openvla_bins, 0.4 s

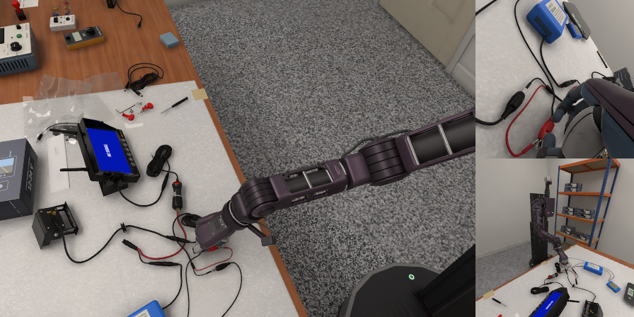R -63 200 874, -14 49 86, -91 28 -31, 8, tips 15 23 90, 16 51 92, 6 37 56, -8 35 50, -18 34 45. Camera 824, 2 -61 -79

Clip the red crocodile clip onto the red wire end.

128 127 126 128 128 128 28 128 130 128 127 130 128 128 128 131 128 127 132 128 128 130
